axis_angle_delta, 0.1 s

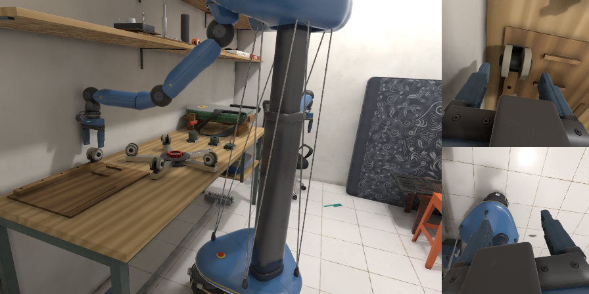R 199 -523 127, 0 0 -100, -57 -82 0, 76. L 414 681 117, -3 5 -100, -81 -59 0, 76. Base. Camera -895 833 483, 80 -53 -29, -54 -84 5

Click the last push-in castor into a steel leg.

right position: 0.0 0.0 0.0
left position: 0.0 -0.1 -0.8
base: 0.0 0.0 0.0
